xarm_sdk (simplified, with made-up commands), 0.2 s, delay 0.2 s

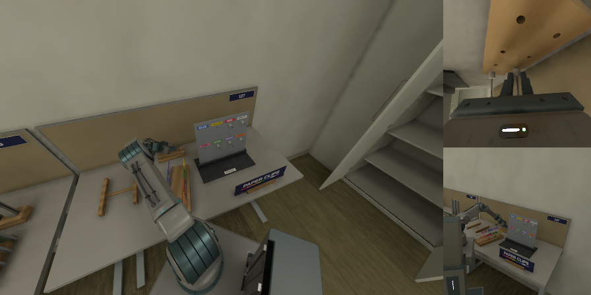R 563 -543 43, -20 -72 -66, 96 -27 0, 15. Base. Head -69 43. Camera -47 72 787, 26 -69 -68, -94 -35 0
arm.set_servo_cartesian([563.1, -542.9, 43.1, -180.0, 48.7, 74.6])
arm.set_gripper_position(118)
base.move(0.0, 0.0, 0.0)
head.move(-69.3, 42.8)

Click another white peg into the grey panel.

arm.set_servo_cartesian([563.0, -542.5, 52.5, -180.0, 48.7, 74.5])
arm.set_gripper_position(108)
base.move(-0.1, 0.0, 0.0)
head.move(-69.2, 42.8)
